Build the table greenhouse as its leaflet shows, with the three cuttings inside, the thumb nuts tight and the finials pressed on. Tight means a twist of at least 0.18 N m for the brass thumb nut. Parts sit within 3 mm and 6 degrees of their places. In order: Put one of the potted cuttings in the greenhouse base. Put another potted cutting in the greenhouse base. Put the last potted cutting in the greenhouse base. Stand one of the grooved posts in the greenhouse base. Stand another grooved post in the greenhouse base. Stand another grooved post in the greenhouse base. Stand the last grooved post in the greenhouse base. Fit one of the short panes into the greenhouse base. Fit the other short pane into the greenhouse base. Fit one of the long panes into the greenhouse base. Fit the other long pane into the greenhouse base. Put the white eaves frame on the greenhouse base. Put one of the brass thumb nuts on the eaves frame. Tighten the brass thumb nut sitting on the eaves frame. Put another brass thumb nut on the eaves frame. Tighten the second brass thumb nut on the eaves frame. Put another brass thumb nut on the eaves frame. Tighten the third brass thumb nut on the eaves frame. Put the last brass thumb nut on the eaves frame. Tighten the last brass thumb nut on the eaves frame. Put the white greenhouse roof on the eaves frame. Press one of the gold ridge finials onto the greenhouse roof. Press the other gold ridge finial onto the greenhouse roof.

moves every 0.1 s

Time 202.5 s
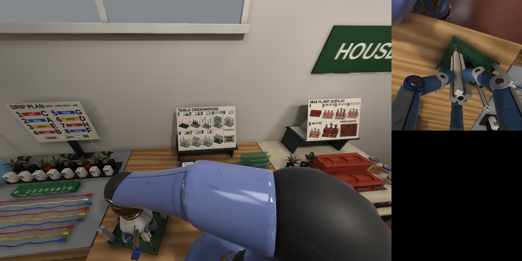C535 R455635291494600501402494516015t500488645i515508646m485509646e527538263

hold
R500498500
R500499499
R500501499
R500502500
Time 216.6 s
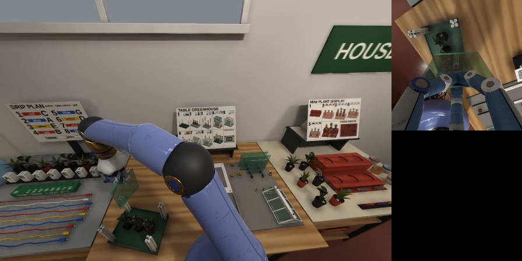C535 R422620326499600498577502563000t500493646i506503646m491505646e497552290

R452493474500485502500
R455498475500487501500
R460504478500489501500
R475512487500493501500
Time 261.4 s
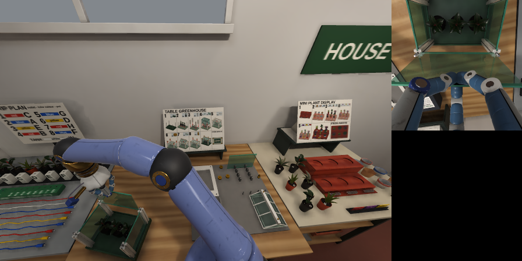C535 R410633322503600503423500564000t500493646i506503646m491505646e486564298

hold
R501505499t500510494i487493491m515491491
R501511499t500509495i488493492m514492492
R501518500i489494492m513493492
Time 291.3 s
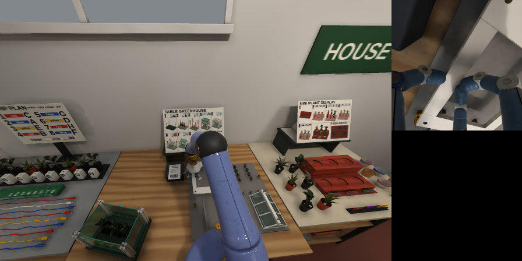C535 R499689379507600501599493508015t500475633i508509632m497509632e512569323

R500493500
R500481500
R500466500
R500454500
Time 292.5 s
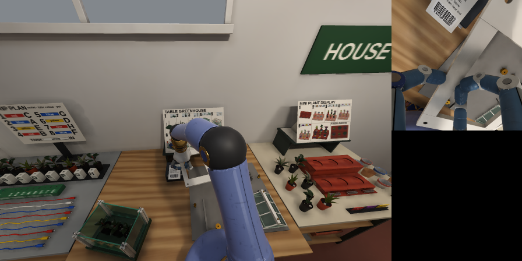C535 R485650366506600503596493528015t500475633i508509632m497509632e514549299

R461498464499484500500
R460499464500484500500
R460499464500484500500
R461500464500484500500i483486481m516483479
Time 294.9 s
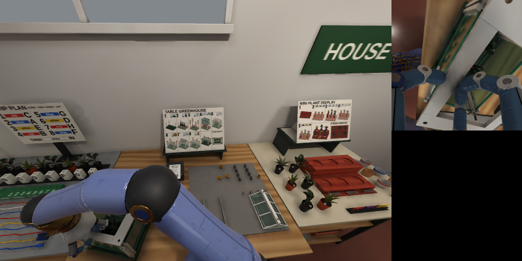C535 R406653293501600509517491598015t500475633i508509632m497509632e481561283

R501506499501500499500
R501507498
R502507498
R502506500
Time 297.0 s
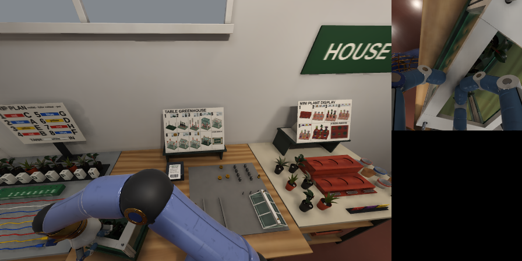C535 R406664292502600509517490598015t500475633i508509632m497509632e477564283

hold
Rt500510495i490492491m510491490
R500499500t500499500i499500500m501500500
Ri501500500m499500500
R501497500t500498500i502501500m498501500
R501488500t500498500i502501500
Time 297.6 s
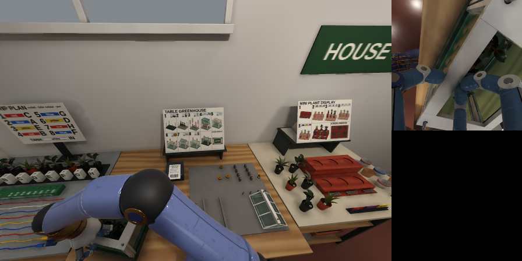C535 R406664292502600510517490598017t500474634i509509632m496509633e478564283

R502479501t500497499i502502499m498502499
R503477502t500494499i510504500m488504500
R503480502t500492502i515506500m480507500
R502489501t500494503i514505501m481506501
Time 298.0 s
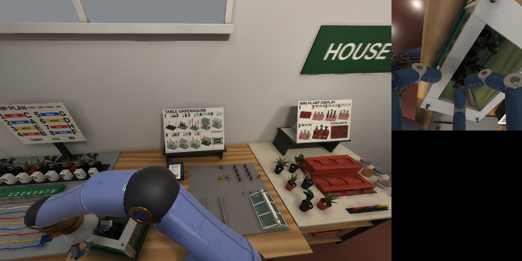C535 R407656293502600510517490598028t500469633i515512632m489512632e481561283

Rt500498501i509503501m488503500
Rt500502498m494501500
R500500500t500504497i502500500
hold
hold
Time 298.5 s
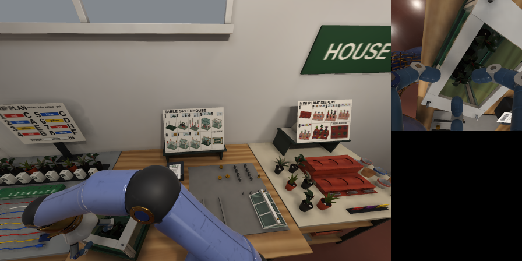C535 R407654293502600510517490598046t500468632i526516632m473516633e481560282

Rt500501500
R500500500
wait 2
Rt500498502i502501502m498501502
Rt500488510i511506510m489506510
Rt500471515i527516515m473515515
Rt500460512i536521512m464520512
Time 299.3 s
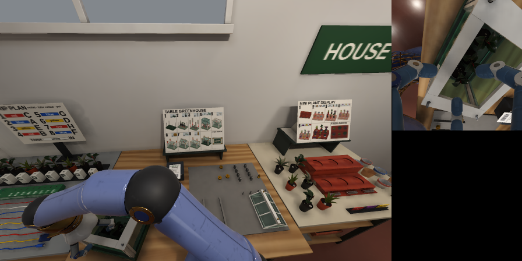C535 R407654293502600510517490598071t500456643i537522642m462522642e481560282

Rt500466505i533519505m468518505
Rt500478499i521512499m480512499
Rt500488498
Rm497502499
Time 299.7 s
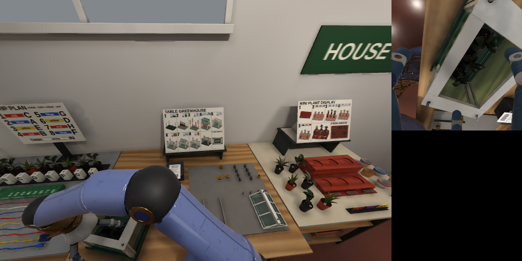C535 R407654293502600510517490598142t500421647i570541647m430540647e481560282

hold
R502494502t500511500i495497500m504497500
R507484504t500514500i490494500m510494500
R519483511499500500500t500512500i490494500m510494500
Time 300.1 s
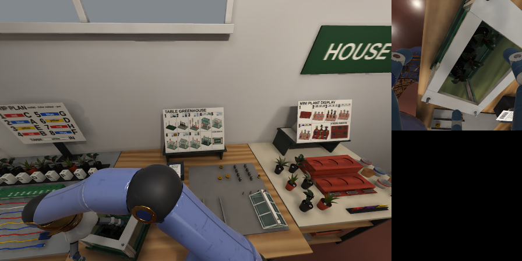C535 R409651294502600510517490598134t500427647i566538647m434538647e483559282

R533490521t500507499i491494499m509495499
R542499528t500505500i491494500m509495500
R545505529499501500500t500505500i490494500m509495500
R545509528t500505500i489494500m510494500
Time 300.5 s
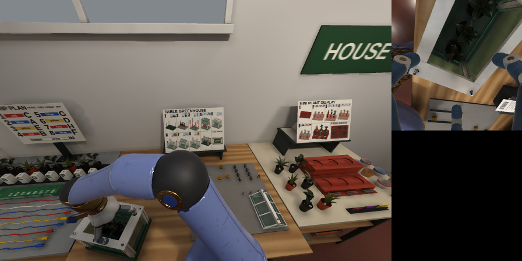C535 R425650304502600508517491598110t500436647i554531647m446531647e495551284

R544510528499500499500t500506500i490494500m510494500
R544510528499500499500t500507500i490494500m510494500
R545510528t500508500i490494500m510494500
R545511528499500500500t500508500i490494500m510494500
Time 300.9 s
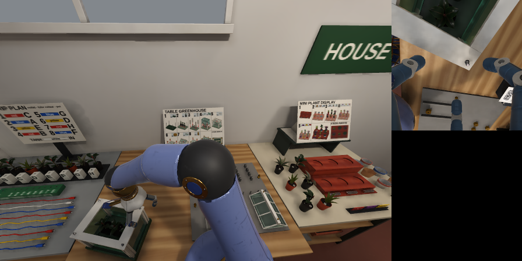C535 R444654316501600507518493598086t500444647i542524647m457524647e506547286

R544511529t500508500i489494500m510494500
R544510529499500499500t500508500i489494500m511494500
R545510528t500510500i489494500m511494500
R545510528t500512500i495497500m510495500e517499510
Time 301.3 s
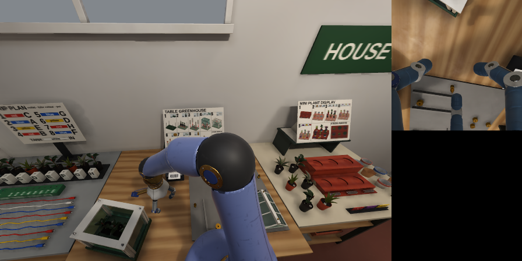C535 R463659329501600506517494598061t500454647i530517647m470518647e513545288

R545511528499501500500t500512500i495497500m505497500
R545511529t500512500m503498500
R544511529t500502500i496498499m504497499
R544510528t500510497i484491494m515491494
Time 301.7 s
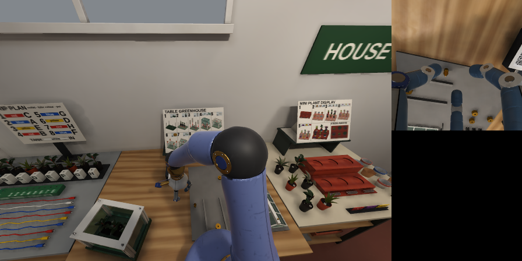C535 R482664341501600504518496598044t500467647i525514647m475514647e520545293

R545510528499500500500t500504500i499500500m501500500
R545511528t500507499i494496498m506497498
R545511528t500500502i507504503m493505503
R544511528500500499500t500500501
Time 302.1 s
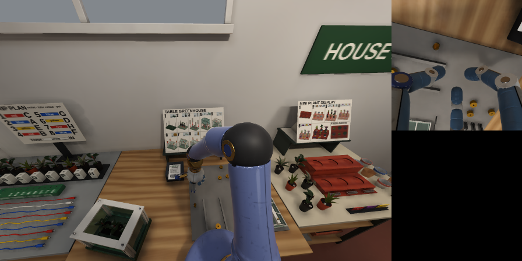C535 R502669353500600503518497598030t500473646i519511645m482511645e527548300

R544510528
R545510528499500500500
R545510528
R544511528m499500500
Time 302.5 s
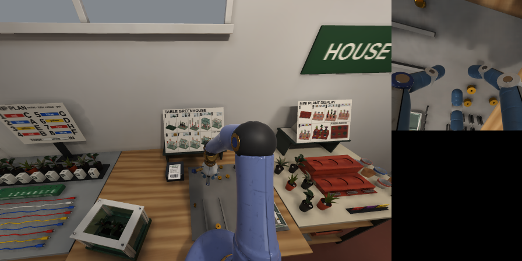C535 R519672364500600501518499598039t500472647i524513647m477514647e535552309

R544511528500501500500
R545511528
R545511528
R542512527500500499500
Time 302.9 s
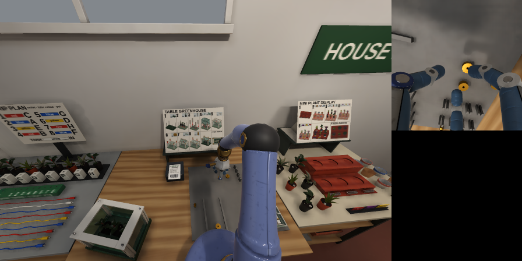C535 R540678378500600501519500598039t500472647i524514647m476514647e544560318

R539513525
R532513520500500500500
R521513513
R510511507
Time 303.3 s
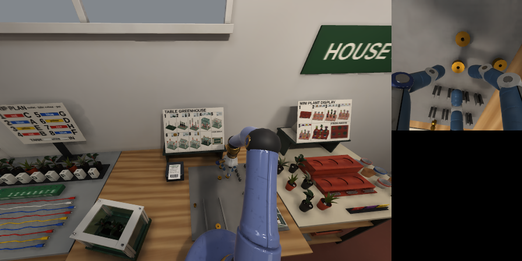C535 R554684387500600499519501598039t500472647i524514647m476514647e551569325

hold
hold
hold
R500500500
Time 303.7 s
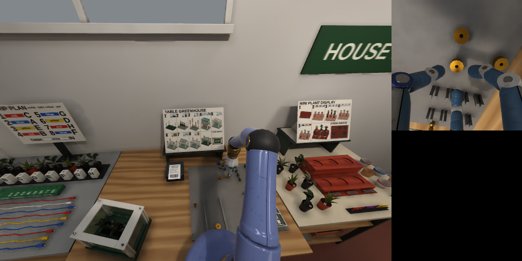C535 R555685387500600500519500598039t500472647i524514647m476514647e551569325

R500501500
R500508500500497500500
R500516499500494500500
R500521500500495500500
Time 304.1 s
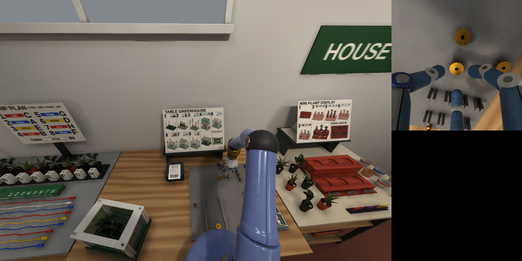C535 R555689387500600500514500599039t500472647i524514647m476514647e552571327

R499521500500497500500
R499519500500498500500
R500514500
R500507499
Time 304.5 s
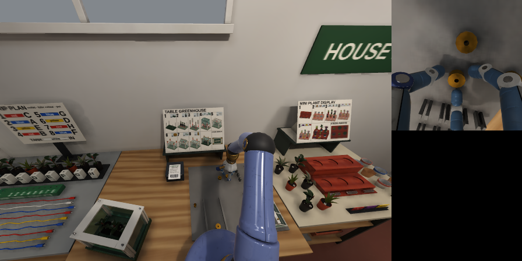C535 R554697387500600500511500599039t500472647i524514647m476514647e552576330

R500502500
R500500500
hold
Rt500503500i497498500m503498500
Rt500505500i495497500m505497500
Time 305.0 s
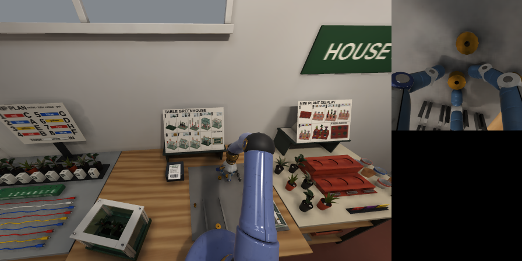C535 R554697387500600500511500599038t500473647i523513647m476514647e552576330

Rt500505500
Rt500505500i495497500m505497500
Rt500505500i495497500m505497500
Rt500505500i495497500m505497500
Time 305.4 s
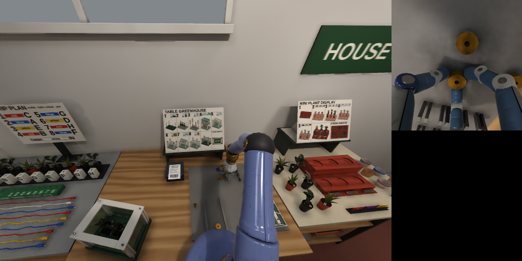C535 R554697387500600500511500599025t500479647i518510647m482511647e552576330

Rt500505500i495497500m501499500
Rt500503499i496498498m504497498
Rt500507496i490494494m511494494
Rt500509495i487493492m514492492
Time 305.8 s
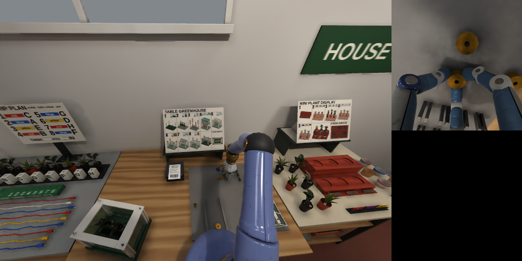C535 R554697387500600500511500599022t500481647i516509647m483510647e552576330

Ri488493493
Ri489495494m513493494
hold
Rm512493494
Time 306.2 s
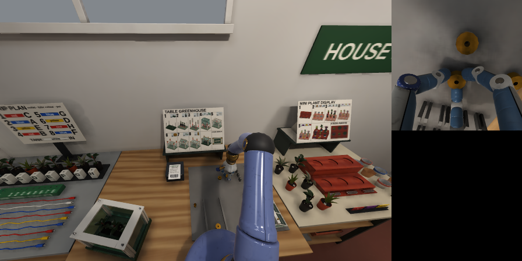C535 R554697387500600500511500599020t500482646i515508646m484510647e552576330

hold
R499498500
R496487498500497500500
R491476494500491500500
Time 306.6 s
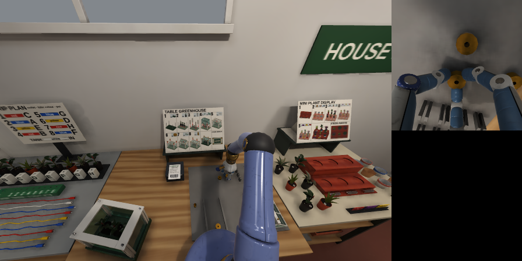C535 R554695387500600500509500600020t500482646i515508646m484510647e552575329

R479471487500480500500e497477483
R467472481500469500500e495475481
R461476478499464499500t500509496i487495494m513492493e492477482
R459481476499462499500t500511495i486494493m515491492
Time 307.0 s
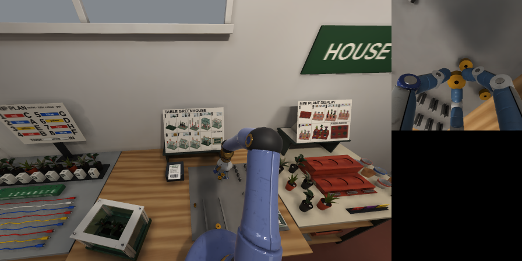C535 R541684380501600501469500595020t500482646i515508646m484510647e549564321

R458484476499462500500t500512494i484493492m516490491
R458484477499462501500m517489490
R459484477499462500500i483493492
R460484476499462500500
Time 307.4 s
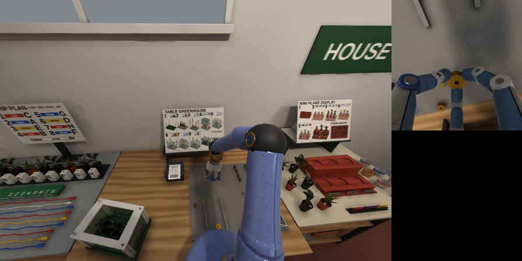C535 R524677369501600501423500563020t500482646i515508646m483510647e545557315

R459485476499462500500
R459485477499463500500
R459485477499463500500
R459484476499462501500
